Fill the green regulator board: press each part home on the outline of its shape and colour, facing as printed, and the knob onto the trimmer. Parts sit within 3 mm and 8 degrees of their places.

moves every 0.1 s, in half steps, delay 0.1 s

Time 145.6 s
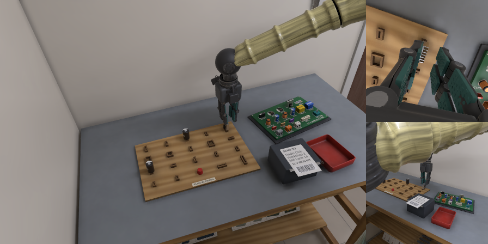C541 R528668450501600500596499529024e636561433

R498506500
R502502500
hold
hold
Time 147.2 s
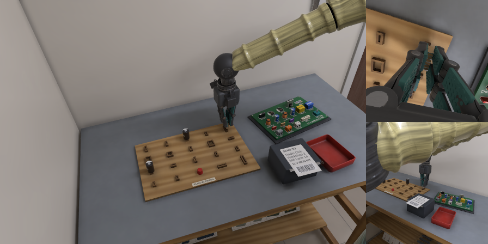C541 R529669450500600500595500530010e638561433

R580450534498450500500e591498487
R606470546498434500500e608512484
R617486550498426500500e613522480
R621496551500424498500e605526477
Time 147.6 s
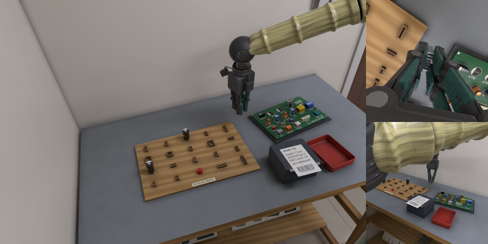C541 R547660459499600500576501565010e661563430

R621500551500424498500e604532473
R620500548500424498500e596530469
R621500551500422498500e591528466
R621500551500422498500e587532464
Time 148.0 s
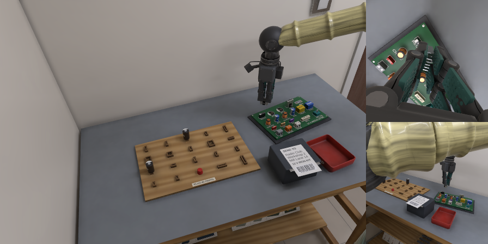C541 R574660470499600500528500596010e682570423

R620502548500424498500e581534463
R614506547500428498500e571534465
R595520540500440498500
R568536528500456498500
